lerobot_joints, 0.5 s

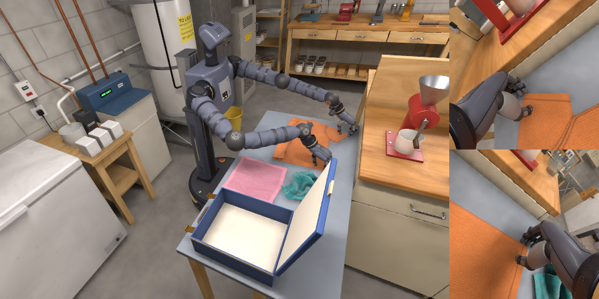R joints 71 30 -75 72 46 -61 47, 713 -180 18, 3 0 -100, 100 -1 3, 29, tips 15 25 124, 21 69 126, 4 69 126, -13 69 121, -28 71 109. L joints 76 6 -70 29 50 -51 27, 796 131 17, 3 0 -100, -100 1 -3, 29, tips 15 -25 124, 21 -69 125, 4 -69 125, -12 -69 122, -28 -71 109. Torso joints 609. Base. Camera 712 -1103 854, -39 66 -64, 89 44 -9
{"right_j1.pos": 70.9, "right_j2.pos": 30.3, "right_j3.pos": -74.9, "right_j4.pos": 71.6, "right_j5.pos": 45.6, "right_j6.pos": -60.8, "right_j7.pos": 47.0, "right_grip.pos": 30, "right_thumb_x.pos": 14.9, "right_thumb_y.pos": 24.8, "right_thumb_z.pos": 124.5, "right_index_x.pos": 21.2, "right_index_y.pos": 68.5, "right_index_z.pos": 125.7, "right_middle_x.pos": 4.1, "right_middle_y.pos": 68.7, "right_middle_z.pos": 125.7, "right_ring_x.pos": -12.8, "right_ring_y.pos": 69.2, "right_ring_z.pos": 121.5, "right_little_x.pos": -27.6, "right_little_y.pos": 71.0, "right_little_z.pos": 109.4, "left_j1.pos": 75.8, "left_j2.pos": 6.2, "left_j3.pos": -69.6, "left_j4.pos": 29.4, "left_j5.pos": 50.4, "left_j6.pos": -50.9, "left_j7.pos": 26.8, "left_grip.pos": 30, "left_thumb_x.pos": 15.1, "left_thumb_y.pos": -24.8, "left_thumb_z.pos": 124.2, "left_index_x.pos": 20.8, "left_index_y.pos": -68.7, "left_index_z.pos": 125.4, "left_middle_x.pos": 4.0, "left_middle_y.pos": -68.9, "left_middle_z.pos": 125.3, "left_ring_x.pos": -12.3, "left_ring_y.pos": -69.1, "left_ring_z.pos": 121.5, "left_little_x.pos": -28.1, "left_little_y.pos": -71.2, "left_little_z.pos": 109.4, "t1.pos": 609.4, "forward.pos": 0.0, "left.pos": 0.0, "turn_left.pos": 0.0}

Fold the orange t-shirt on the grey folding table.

{"right_j1.pos": 70.4, "right_j2.pos": 30.3, "right_j3.pos": -75.0, "right_j4.pos": 71.5, "right_j5.pos": 45.0, "right_j6.pos": -60.3, "right_j7.pos": 47.2, "right_grip.pos": 27, "right_thumb_x.pos": 14.9, "right_thumb_y.pos": 25.8, "right_thumb_z.pos": 124.5, "right_index_x.pos": 21.2, "right_index_y.pos": 66.9, "right_index_z.pos": 125.7, "right_middle_x.pos": 4.1, "right_middle_y.pos": 67.1, "right_middle_z.pos": 125.7, "right_ring_x.pos": -12.7, "right_ring_y.pos": 65.5, "right_ring_z.pos": 121.4, "right_little_x.pos": -27.6, "right_little_y.pos": 68.0, "right_little_z.pos": 109.4, "left_j1.pos": 75.5, "left_j2.pos": 5.9, "left_j3.pos": -69.7, "left_j4.pos": 28.7, "left_j5.pos": 50.1, "left_j6.pos": -50.3, "left_j7.pos": 26.8, "left_grip.pos": 20, "left_thumb_x.pos": 16.0, "left_thumb_y.pos": -32.0, "left_thumb_z.pos": 123.1, "left_index_x.pos": 20.8, "left_index_y.pos": -64.7, "left_index_z.pos": 124.4, "left_middle_x.pos": 4.1, "left_middle_y.pos": -66.9, "left_middle_z.pos": 124.3, "left_ring_x.pos": -12.3, "left_ring_y.pos": -63.1, "left_ring_z.pos": 121.6, "left_little_x.pos": -27.1, "left_little_y.pos": -65.2, "left_little_z.pos": 109.4, "t1.pos": 609.3, "forward.pos": -0.1, "left.pos": 0.0, "turn_left.pos": 0.0}
